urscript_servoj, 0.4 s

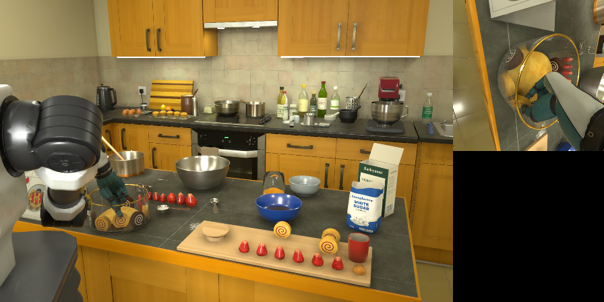R joints 43 -15 58 -31 -92 -12, 562 -175 54, -41 -44 -80, 87 6 -48, 3, tips 15 34 124, 16 59 126, 7 45 62, -10 42 56, -22 41 51. Torso joints 446. Base. Camera -625 -340 557, 96 -14 -25, -15 -99 -1
servoj([0.7503, -0.2579, 1.0113, -0.5401, -1.6075, -0.2075])
rq_move(246)
set_thumb([0.015, 0.034, 0.124])
set_index([0.016, 0.059, 0.126])
set_middle([0.007, 0.045, 0.062])
set_ring([-0.010, 0.042, 0.056])
set_little([-0.022, 0.041, 0.051])
set_torso([0.446])
set_base([0.000, 0.000, 0.0000])

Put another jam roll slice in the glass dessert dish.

rq_move(222)
set_thumb([0.015, 0.028, 0.124])
set_index([0.015, 0.066, 0.126])
set_middle([0.007, 0.044, 0.066])
set_ring([-0.010, 0.041, 0.060])
set_little([-0.022, 0.040, 0.054])
set_base([0.000, 0.000, 0.0003])
